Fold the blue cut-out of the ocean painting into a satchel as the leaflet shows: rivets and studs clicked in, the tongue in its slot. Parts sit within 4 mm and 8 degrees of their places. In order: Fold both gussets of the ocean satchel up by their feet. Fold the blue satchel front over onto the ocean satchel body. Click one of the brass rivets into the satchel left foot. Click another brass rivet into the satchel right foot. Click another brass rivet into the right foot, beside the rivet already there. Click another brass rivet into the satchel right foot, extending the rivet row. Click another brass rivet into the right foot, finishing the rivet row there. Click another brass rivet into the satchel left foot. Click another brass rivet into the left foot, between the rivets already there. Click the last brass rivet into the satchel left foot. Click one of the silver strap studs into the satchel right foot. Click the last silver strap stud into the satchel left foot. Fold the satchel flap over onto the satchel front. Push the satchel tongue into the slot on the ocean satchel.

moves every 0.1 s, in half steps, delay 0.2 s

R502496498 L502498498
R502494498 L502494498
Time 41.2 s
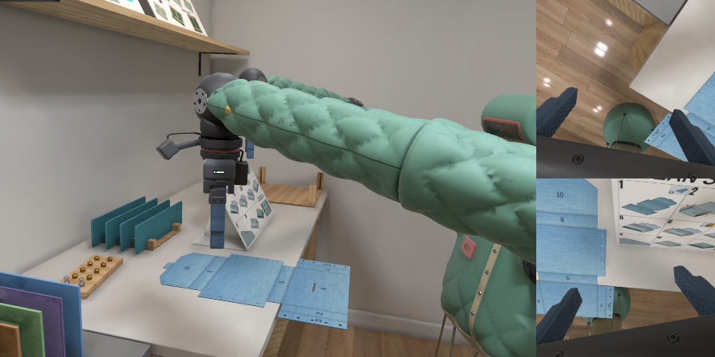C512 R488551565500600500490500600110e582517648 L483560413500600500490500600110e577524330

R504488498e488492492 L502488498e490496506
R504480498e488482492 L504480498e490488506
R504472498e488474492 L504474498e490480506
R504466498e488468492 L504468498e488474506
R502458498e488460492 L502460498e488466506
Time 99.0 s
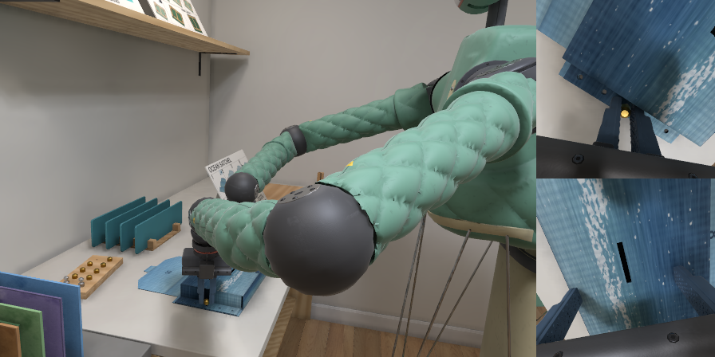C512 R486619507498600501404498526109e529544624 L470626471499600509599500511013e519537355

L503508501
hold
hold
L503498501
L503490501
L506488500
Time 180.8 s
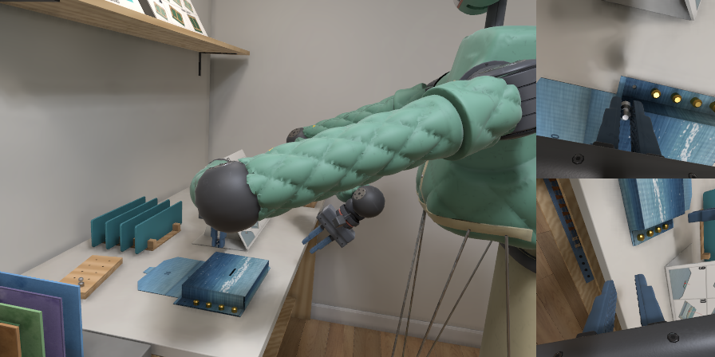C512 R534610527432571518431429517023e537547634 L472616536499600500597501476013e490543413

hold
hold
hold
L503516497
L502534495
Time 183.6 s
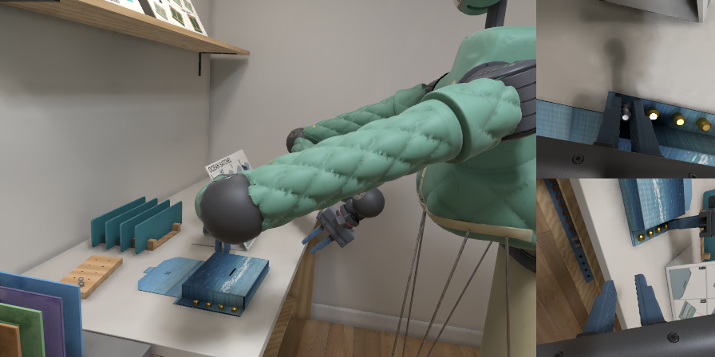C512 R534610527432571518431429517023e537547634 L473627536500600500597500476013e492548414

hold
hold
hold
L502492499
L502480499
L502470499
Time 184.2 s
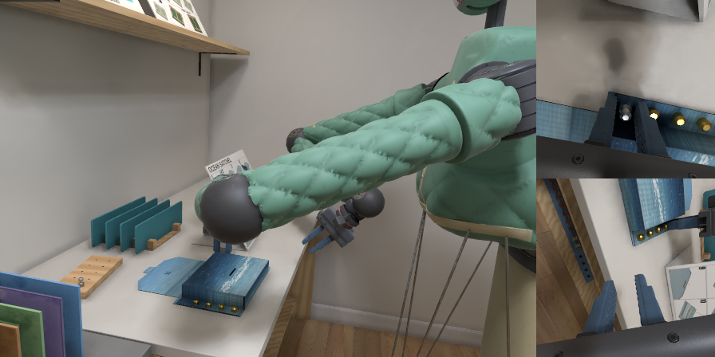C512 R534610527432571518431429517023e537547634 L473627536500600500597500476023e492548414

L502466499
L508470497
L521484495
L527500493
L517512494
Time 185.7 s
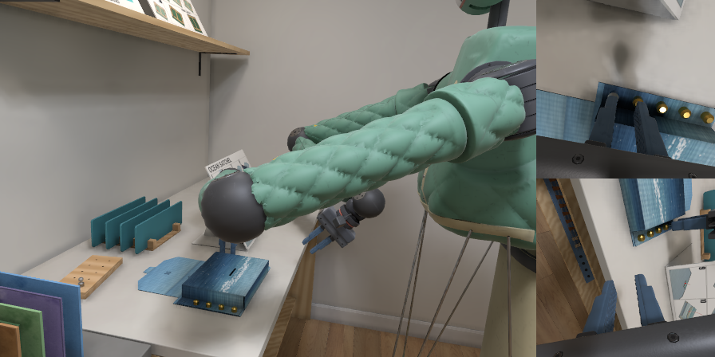C512 R534610527432571518431429517023e537547634 L476622535499600500597501476022e492547412

L496424495
L465436472
L427468449
L406488437
L398500432
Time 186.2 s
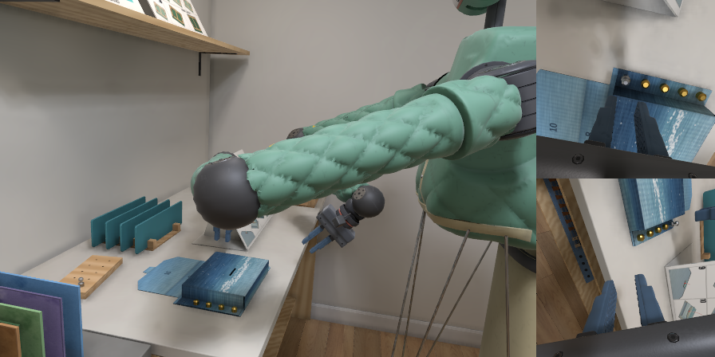C512 R534609527431571518432429517023e536547634 L468609530500600500597500476023e491539407

L400506433e503486478
L401504435
L401502435
L403502434
L402502437
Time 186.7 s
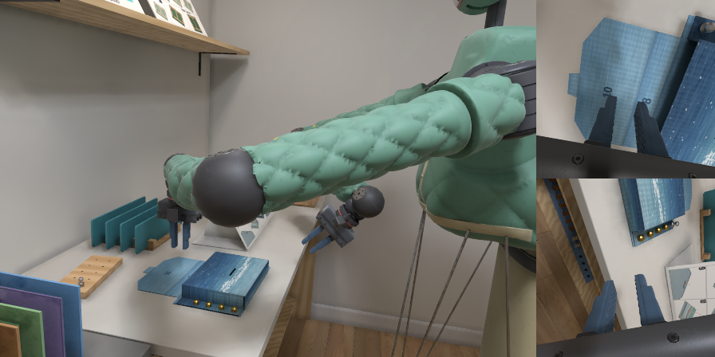C512 R534610527432571518431429517023e537547634 L440610511500600500597500476023e492535398

L402502437
L404504436e491496518
L400504433e488494525
L401502435
L407502439
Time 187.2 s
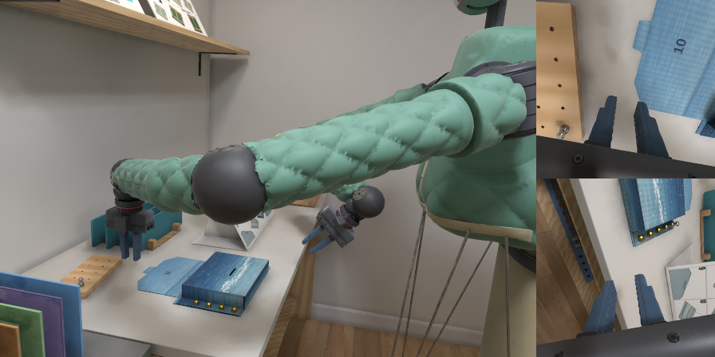C512 R534610527432571518431429517023e537547634 L412612493501600500597500476023e492532397

L421502449
L438500460
L467496480
hold
hold
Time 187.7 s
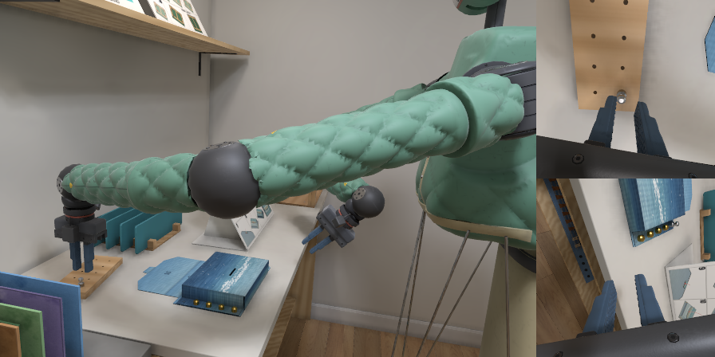C512 R534610527432571518431429517023e537547634 L392613480500600500597500476023e490532402

L503496501
L501500502
L501514504
L502530506498502501500
L501538504
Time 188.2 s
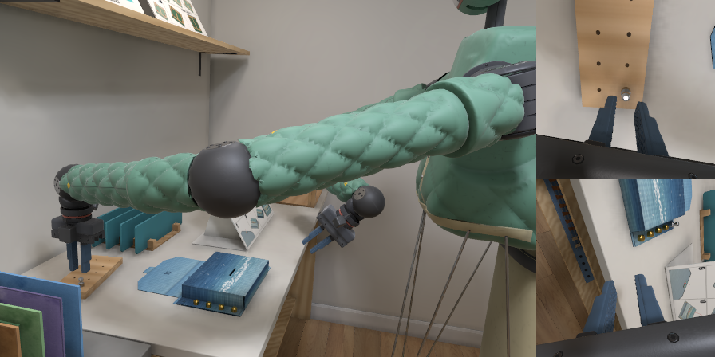C512 R534609527432571518431429517023e537547634 L392615480500600500597500476023e490533403

L503538501e495520535
L504524499
L503508501500500500477
hold
hold
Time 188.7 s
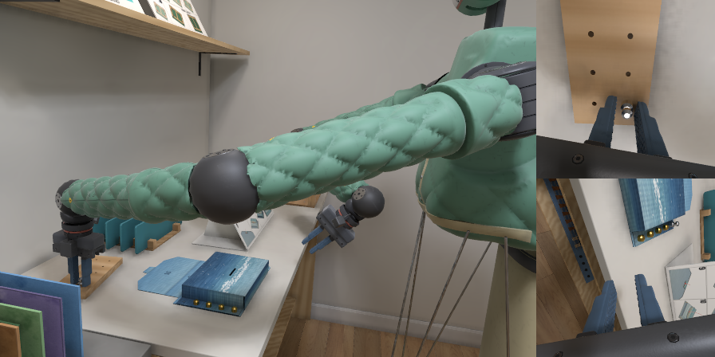C512 R534610527432571518431429517023e536547634 L392623481500600500597500475019e490536405

hold
hold
L503488501
L503474501
L504446501
L515426499
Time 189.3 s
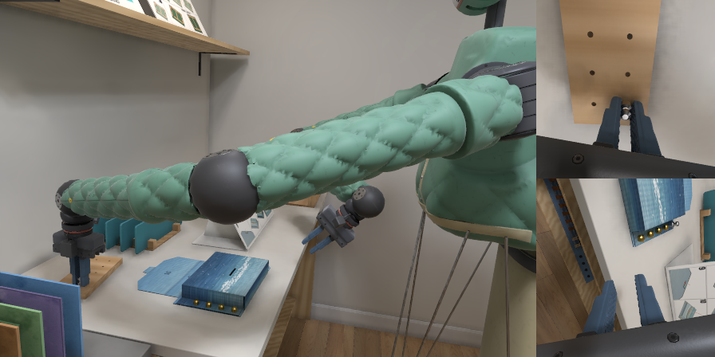C512 R534610527432571518431429517023e536547634 L392621481500600499597500475013e490535405

L557438495
L599466491e523490433
L623492487e531500426
L629506487e535512431
L631514488e535514437
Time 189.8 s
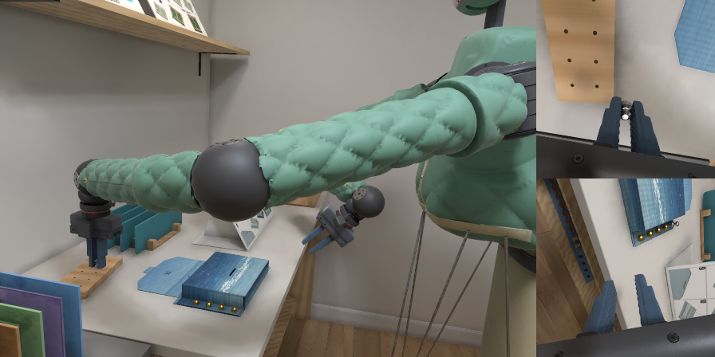C512 R534609527432571518431429517023e537547634 L410610479499600499597501475013e495530387

L630514489e537514441
L633514487e537512443
L631514488e535510450
L613512490e529512462
L590510492e522510473
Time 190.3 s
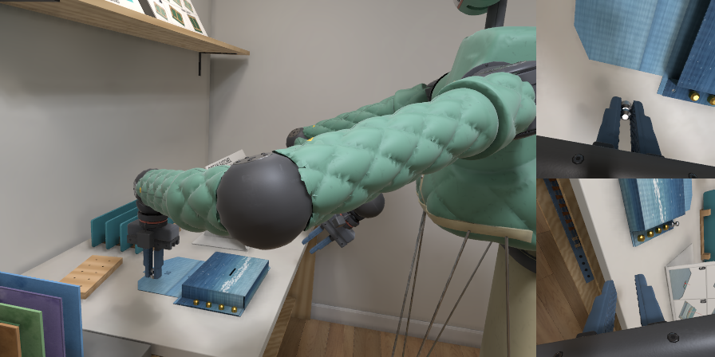C512 R534609527432571518431429517023e537547634 L445614475499600500597501475013e507531368

L552506497
hold
hold
hold
L503516501
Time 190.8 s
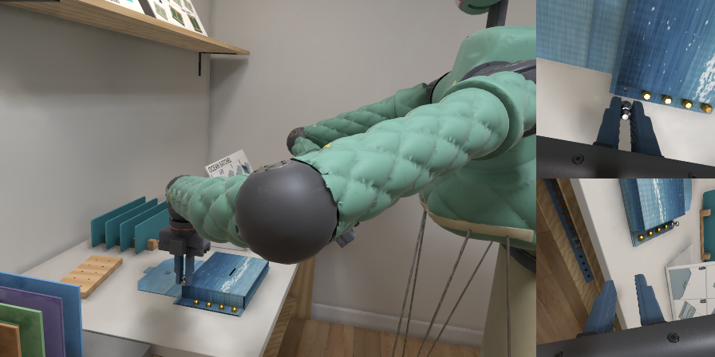C512 R534610527432571518431429517023e537547634 L456615474500600499597500475013e510532363

L503536503501498502500
L503544503
L501536502
L503530501
L503520501
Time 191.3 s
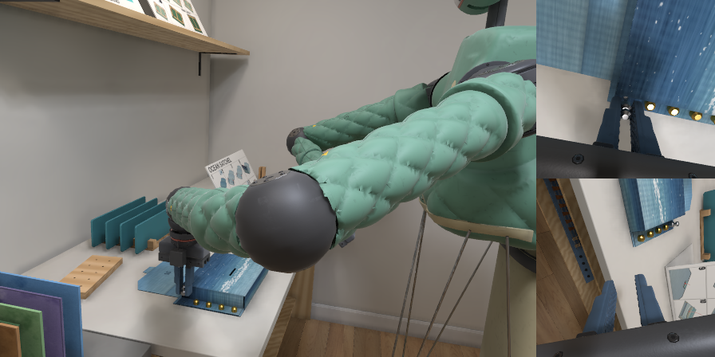C512 R534610527432571518431429517023e537547634 L456624474500600500597500476013e511536365

L502508499
hold
hold
L503498501
hold
hold
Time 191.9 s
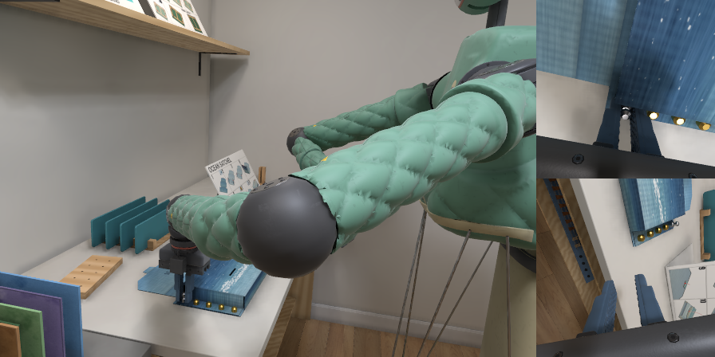C512 R534610527432571518431429517023e537547634 L456627474499600500597501476013e511538365

hold
L503496501
hold
hold
hold
L503496501500500500510
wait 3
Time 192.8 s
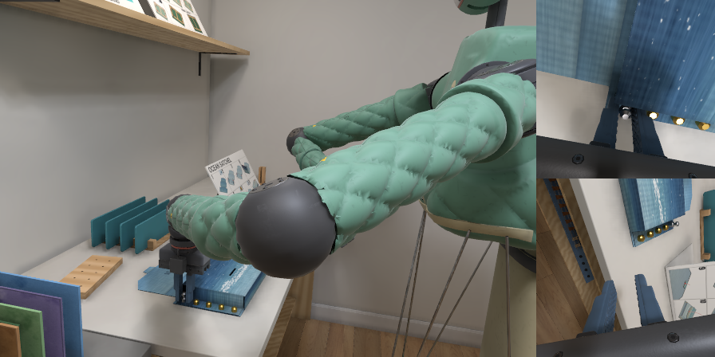C512 R534610527432571518431429517023e537547634 L457627474500600500597500476023e511538365

hold
L502490499
L502478499
L500470500
L501464502
L513474500
L527490497
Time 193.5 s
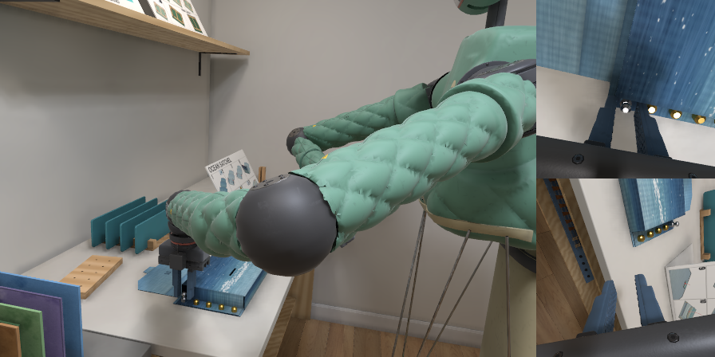C512 R534610527432571518431429517023e537547634 L456622474500600500597500476023e511535364

L526506495
L514514497
L504516501
L503518501
L503522501
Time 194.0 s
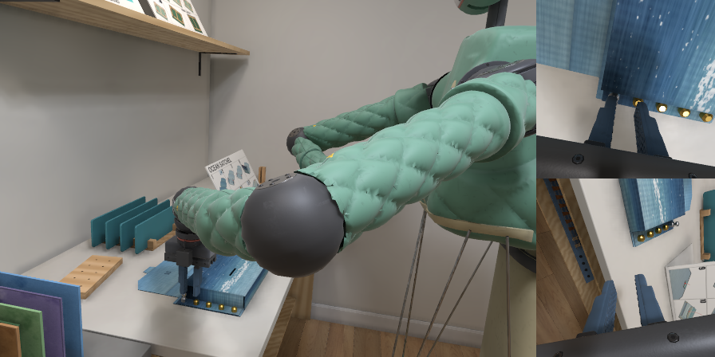C512 R534609527432571518431429517023e537547634 L460621473499600500597501476022e512536362

L504526499
L504526499
hold
hold
R484500484499494503500 L504502499
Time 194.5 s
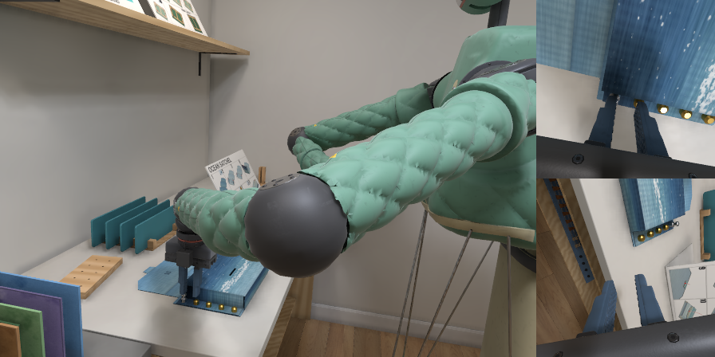C512 R534610527432571518431429517023e537547634 L460622473498600500597502476022e513536362

R465500466499486504500 L504480499
R447500446500478506500e469472471 L503454501e492478503
R438502432501474508500e462464464 L499440509499500498510
R431502422499470509500e461460461 L479454537
R431504422499468509500e466464463 L455480566499500498521
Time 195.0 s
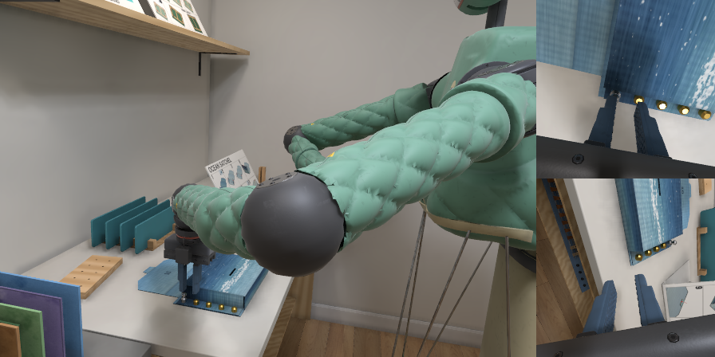C512 R524611517427568509432427509023e530542627 L459616473499600500597500476023e511532362

R428504426501468508500e469466464 L439500585
R434506432500472506500e472470467 L434514589499500498511
R446502443498476507500e478474474 L430516592
R465500461499482504500 L433516589500500500510
R485498480 L437514587500500500500
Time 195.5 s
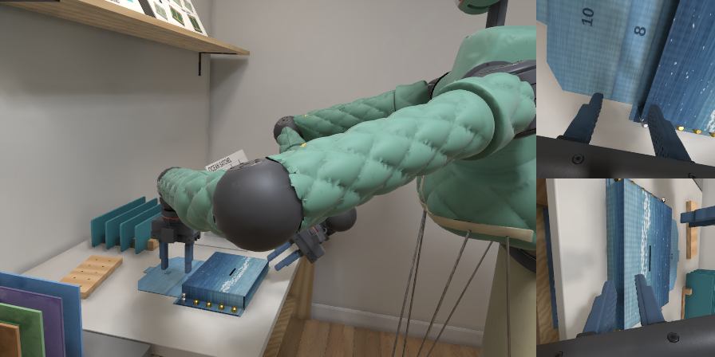C512 R505613497423563489438422491023e522534617 L445615493502600500597498476055e498536384

L442512582500500500505
L451508566
L465506546
L483504523
L498500505500500500500
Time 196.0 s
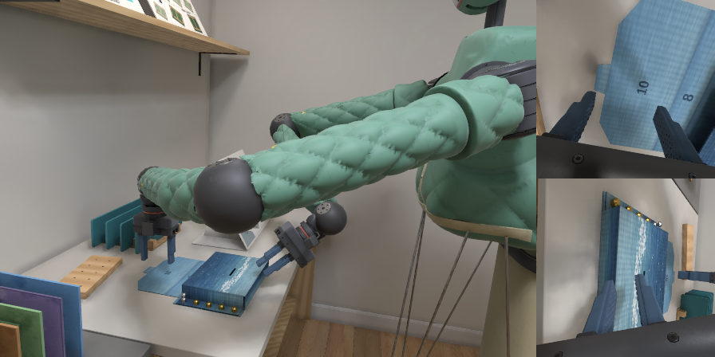C512 R502613493423562484440421487023e521533615 L429619513503600499597497476070e491539407

L502496499
hold
hold
hold
R503498503
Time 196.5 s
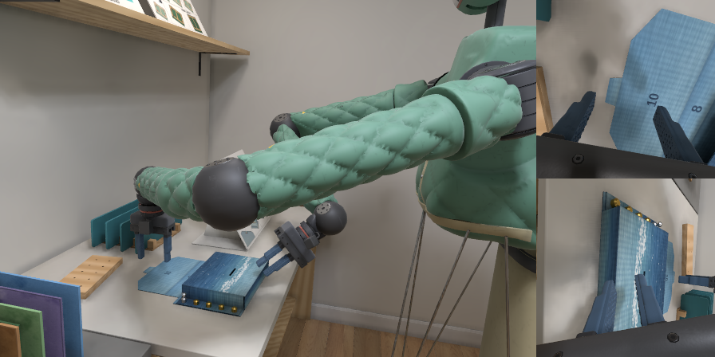C512 R502613493423562484439421487023e521533615 L427620515504600499597496476070e490540409

R503496503
hold
hold
hold
R498518501 L506518500
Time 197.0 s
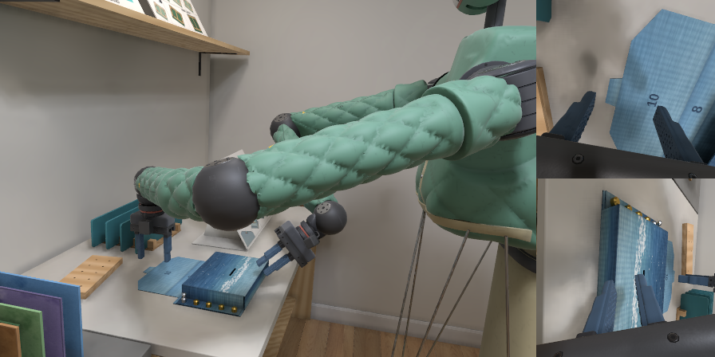C512 R502613494423562484439421488023e521533616 L427620515503600499597497476070e490540409

R492536501498500501500 L508536499e502518518
R491538503 L508538499
R491528505 L506526500
R495522504 L509518501
R498514501e499502498 L511506500
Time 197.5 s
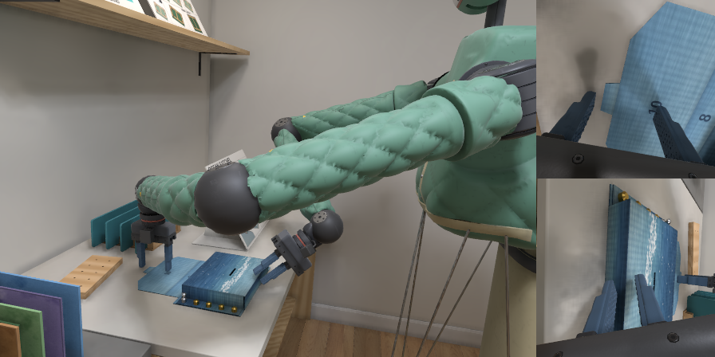C512 R499620494423562484440421488023e523538616 L429628514504600499597496476070e491543409

R500508500 L515502499500502500500
L518502498
L514500497
L510496499500500500500
L508496499501500502500
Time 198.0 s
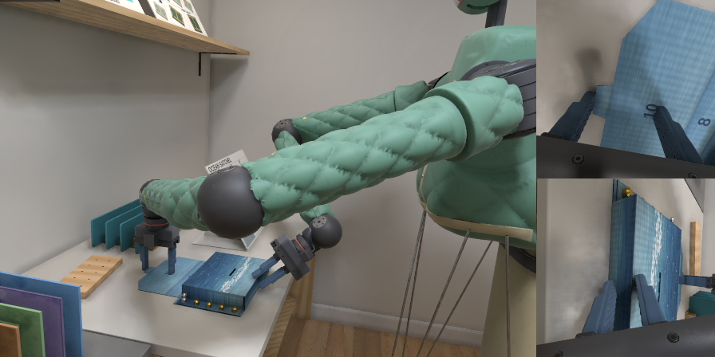C512 R499622494422561484441420488024e522538615 L431628514502600500597498475071e492543408

L510494499501500504500
L510494499500500506500
R497508503501500497500 L510496499501500508500
L512494498503500508500
L512494498503500508500
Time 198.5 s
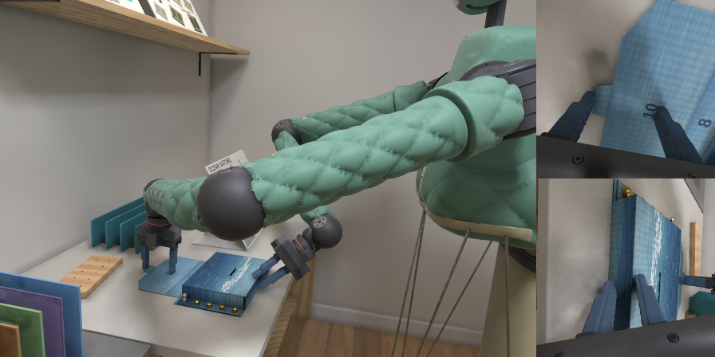C512 R500622494422560484441420488024e522538615 L431627514495600501597505475071e493543405

L514496497501500508500
L512498498501500508500
L510498499501500504500
L501496502501500502476
L481492507497500492500
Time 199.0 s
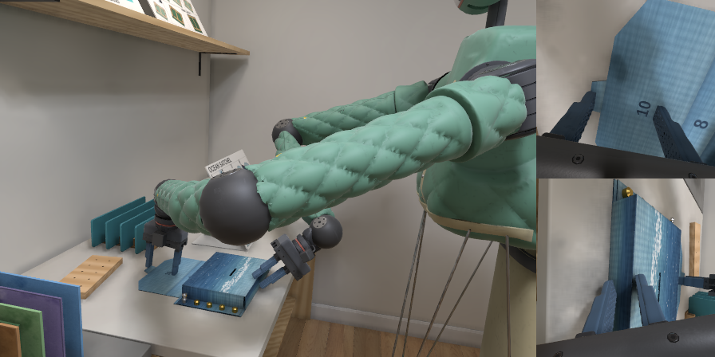C512 R500622494422560484441420488024e522538615 L433626513487599503596513475069e494543401

L463488511493500481460
L457490515493500475469
L462494513493500475500e477494580
L477494508497500484500e486496556
L494494502499500496500
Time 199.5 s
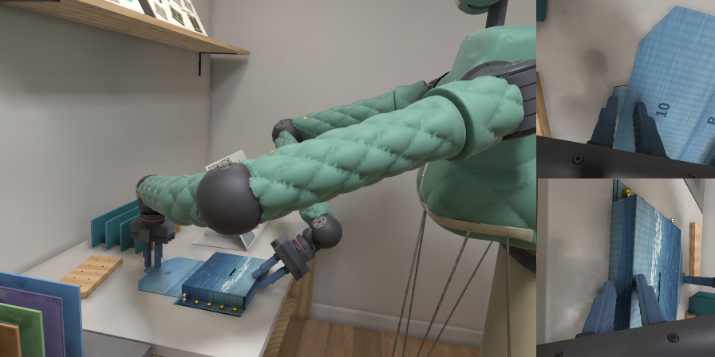C512 R499622494422560484441420488025e522538615 L424626516505600499597495475020e490541413

hold
hold
L502506499500498500500
L504514499
L508510499
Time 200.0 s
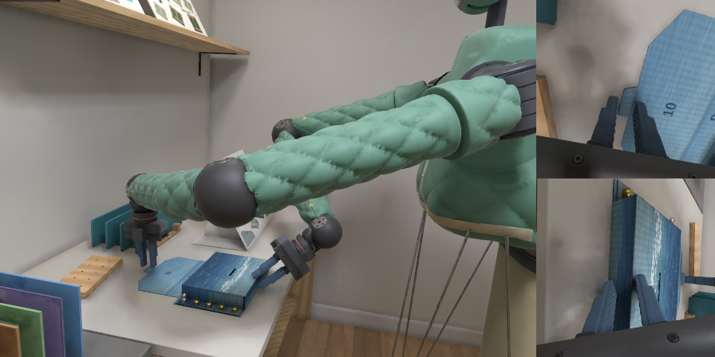C512 R499622494422560484441420488024e522538615 L423626516507600498597493475020e490541415

L510500499
L510494499
L508490499
L510490499
L510490499500500500497
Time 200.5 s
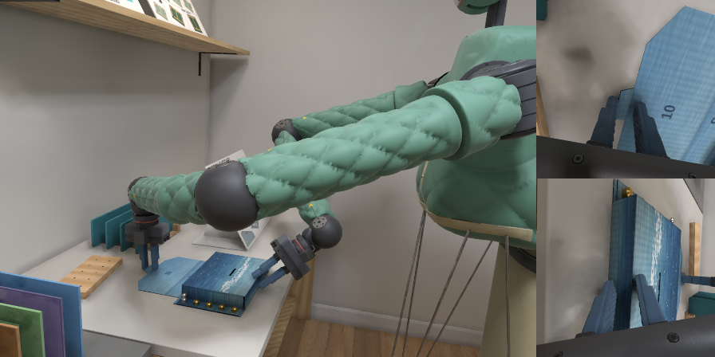C512 R499622494422560484441420488024e522538615 L425627515506600499597493476020e490542413

L510492499
L508496499499500498491
L503504501499500496500
L499512503498500494500
L499504503495500485500
